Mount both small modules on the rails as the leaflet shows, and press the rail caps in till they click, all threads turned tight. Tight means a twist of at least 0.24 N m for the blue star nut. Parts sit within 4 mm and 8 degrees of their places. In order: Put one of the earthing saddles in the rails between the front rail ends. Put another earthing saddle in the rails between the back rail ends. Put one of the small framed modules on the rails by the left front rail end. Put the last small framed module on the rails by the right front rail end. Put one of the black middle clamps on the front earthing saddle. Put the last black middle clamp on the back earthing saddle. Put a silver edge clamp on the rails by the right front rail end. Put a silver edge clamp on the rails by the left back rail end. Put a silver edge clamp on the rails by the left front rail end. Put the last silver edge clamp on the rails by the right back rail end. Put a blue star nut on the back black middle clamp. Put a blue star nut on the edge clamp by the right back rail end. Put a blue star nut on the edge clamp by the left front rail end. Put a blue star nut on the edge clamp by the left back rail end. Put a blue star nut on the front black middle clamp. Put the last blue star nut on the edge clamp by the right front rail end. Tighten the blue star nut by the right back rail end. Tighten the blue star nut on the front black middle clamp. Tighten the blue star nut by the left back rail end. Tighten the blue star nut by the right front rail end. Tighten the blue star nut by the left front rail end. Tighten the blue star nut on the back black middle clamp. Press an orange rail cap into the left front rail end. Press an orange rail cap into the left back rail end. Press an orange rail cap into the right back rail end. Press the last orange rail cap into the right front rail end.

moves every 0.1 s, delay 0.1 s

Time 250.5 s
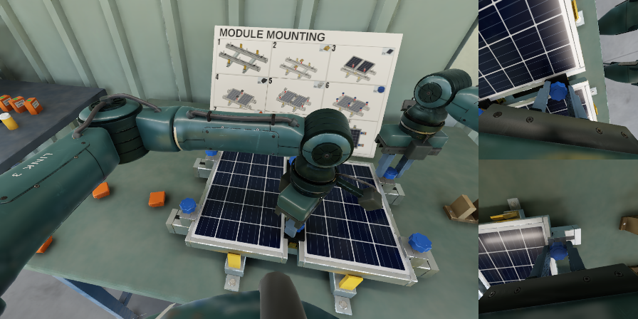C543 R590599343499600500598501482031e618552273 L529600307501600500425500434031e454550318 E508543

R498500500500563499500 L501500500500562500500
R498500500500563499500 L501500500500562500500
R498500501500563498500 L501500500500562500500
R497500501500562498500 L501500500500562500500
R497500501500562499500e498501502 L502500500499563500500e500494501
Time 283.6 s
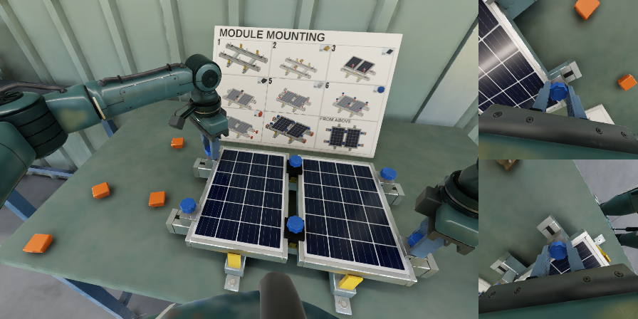C543 R582599298499600500433500426030e633551243 L482599361501600501449500586030e421547316 E508543

R498500501500558498500e499499504 L502500501499558500500
R498500502500558499500 L502500501499557500500
R498500502500559499500 L502500500499557500500
R499500502500559498500 L502500500499558501500
R499500502500559498500 L502500500499558501500
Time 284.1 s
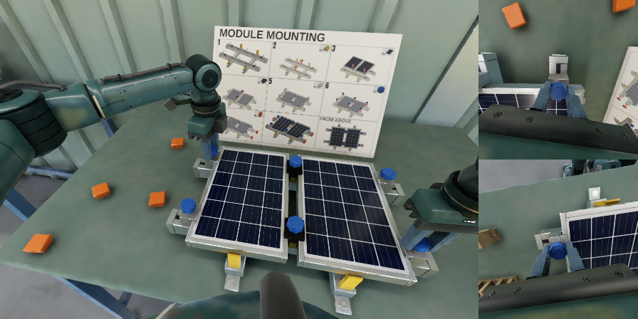C543 R582599298499600499402499521030e633551243 L482600362501600501546499589030e422546316 E508543

R499500502500558497500 L502500500499557501500e503497501
R499500502500558497500 L502500500499557501500
R500500501500558497500 L501500499499557501500
R500500501500559498500 L501500499499557501500
R500500501500559498500e500499503 L501500499499557501500e504496500
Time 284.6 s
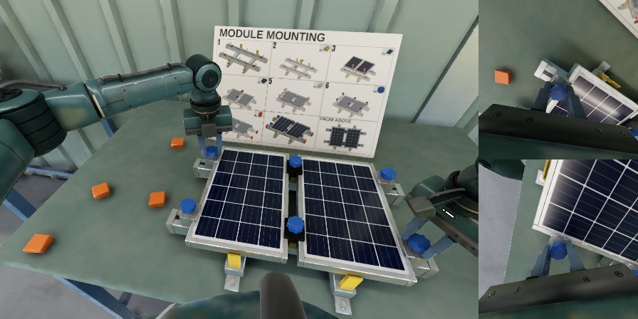C543 R582599298498600500468500595030e633552243 L482600362501600501600499507030e422546316 E508543

R500500501500559497500 L501500499499557501500
R500500501499555498500 L500500499499553501500
R500500500499535498500 L500500500499534501500
R500500500500514499500 L500500500500514501500
hold
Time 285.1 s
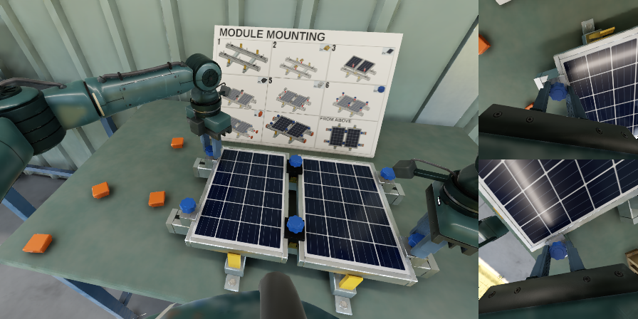C543 R582599298499600500549500587030e633552243 L482599362501600500574499433030e422545316 E508543

hold
R500500500499476500511 L500500500500475501511
R500500500499451500500 L500500500500450501500e501498500
R500500500499439501500 L500500500500439501500
R500500500500438501500 L500500500500439501500
